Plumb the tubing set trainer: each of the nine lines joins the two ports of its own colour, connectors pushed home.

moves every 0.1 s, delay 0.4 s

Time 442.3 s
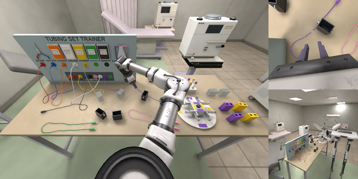C545 R503636393538592503526492404032e544574327 E500545

R551503478501527484500e505491494
R550507479502523485500
R545513482501516489500
R533519487501508494500
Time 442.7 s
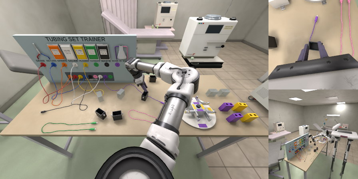C545 R527636382551584480477490403032e547560323 E500545

R517521493
R505518498
R500509500500500500500
hold
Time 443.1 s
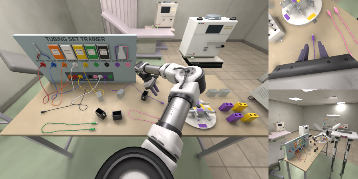C545 R544639375557575467451499413032e550561320 E500545

hold
hold
hold
R506508497500502500500
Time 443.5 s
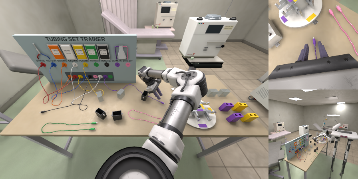C545 R549646373557574465449500414032e552564320 E500545

R513516493500504500500
R517525490500505500500
R514527491500505500500
R508525495
R503519498
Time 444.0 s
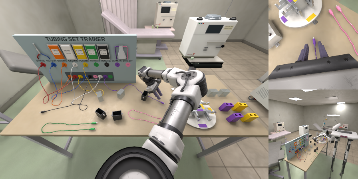C545 R549646373557574465448500415032e552564320 E500545

R500510500
hold
R500503500500500501500
hold
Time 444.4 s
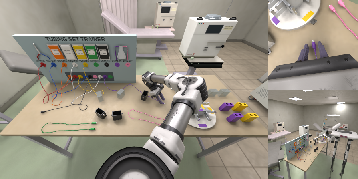C545 R554656369555574461442500418032e555570319 E500545

hold
R500503500500500500468
R500502500
hold
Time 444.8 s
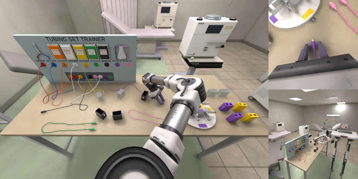C545 R555658370555574461442500418032e554571319 E500545

hold
hold
hold
hold
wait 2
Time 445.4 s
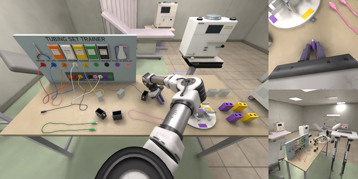C545 R555658370555574461442500418016e554571319 E500545

hold
R500487500
R500470501
R498451505501499500500
R496444509500496500500
R495449515500485500500
R495460518499475500500
